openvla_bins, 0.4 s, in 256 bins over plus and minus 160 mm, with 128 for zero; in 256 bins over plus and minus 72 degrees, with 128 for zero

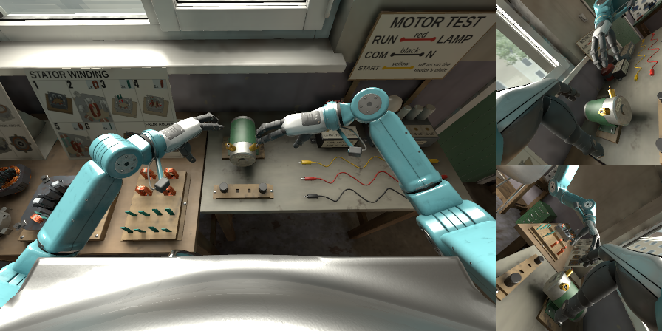R 84 -66 556, -38 29 88, -92 -11 -36, 96, tips 16 -12 123, 23 104 125, 6 105 125. L -118 -63 555, 28 15 95, -61 79 5, 96, tips 15 12 123, 24 -106 124, 7 -106 126. Base. Head 0 60. Camera 1417, 0 -50 -87

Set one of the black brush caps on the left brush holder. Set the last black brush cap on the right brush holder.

125 136 129 127 131 124 241 128 134 130 129 121 129 128 121 128 132 137 130 124 124 124 223 128 117 130 128 137 129 128 134 128 128 128 128 128 128
